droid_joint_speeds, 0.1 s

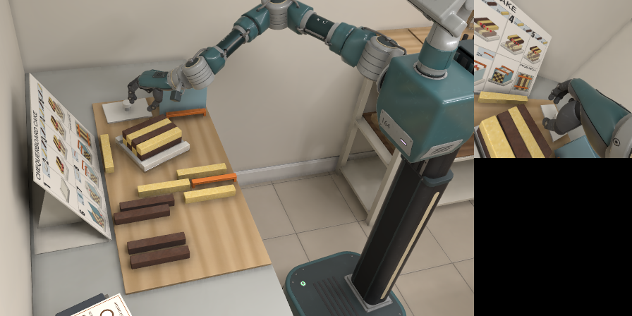R joints 98 65 -117 91 30 -59 94, 639 -456 168, 26 -23 -94, 72 -59 35, 39, tips 15 19 125, 24 74 125, 7 73 125, -10 40 66, -21 39 59. Torso joints 705. Base. Camera 945 751 1128, -35 -64 -68, -92 39 10

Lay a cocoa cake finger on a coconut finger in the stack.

[0.02, 0.05, 0.00, 0.07, -0.02, -0.03, 0.01, 0.59, 0.000, 0.000, 0.000, 0.000, 0.000, 0.000, 0.000, 0.000, 0.000, 0.000, 0.000, 0.000, 0.000, 0.000, 0.000, 0.000, 0.139, -0.006, 0.36]
